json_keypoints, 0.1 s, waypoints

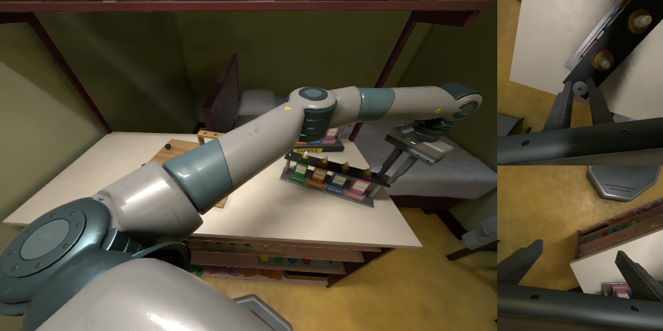R 438 -284 258, 0 0 -100, 0 100 0, 128. L 700 -134 130, 0 0 -100, 53 85 0, 24. Base. Head 34 44. Camera 123 43 554, 59 40 -70, 56 -83 0
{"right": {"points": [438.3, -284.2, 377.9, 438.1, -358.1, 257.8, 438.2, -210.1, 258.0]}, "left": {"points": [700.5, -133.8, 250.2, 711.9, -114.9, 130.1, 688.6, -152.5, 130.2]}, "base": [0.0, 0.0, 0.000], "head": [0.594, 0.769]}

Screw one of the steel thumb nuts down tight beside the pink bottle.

{"right": {"points": [438.6, -284.0, 377.8, 438.5, -357.9, 257.8, 438.5, -209.9, 257.8]}, "left": {"points": [701.4, -134.1, 249.7, 710.1, -108.4, 129.7, 691.8, -159.4, 129.7]}, "base": [-0.3, -0.1, 0.000], "head": [0.582, 0.768]}
